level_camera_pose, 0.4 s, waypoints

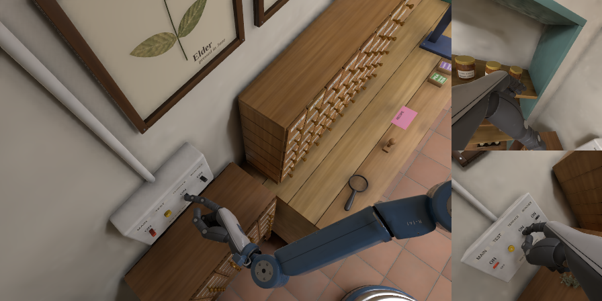R -217 839 163, -95 31 -1, 4 13 99, 0, tips 47 111 134, 58 155 171, 8 57 91, -14 53 83, -32 53 77. L -41 515 -230, -65 60 46, 58 0 81, 136, tips 21 15 175, 30 -148 177, 6 -149 178, -18 -150 173, -40 -147 146. Camera 1255, -11 89 45, 99 13 0
R446710291405531499504513599000t500500500i500500500m500500500r500500500l500500500 L490629193435560546558500581136t500500500i500500500m500500500r500500500l500500500

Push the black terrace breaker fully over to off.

R445714292406533496503520598000t500501500i470501502 L489629193435560546558500581136
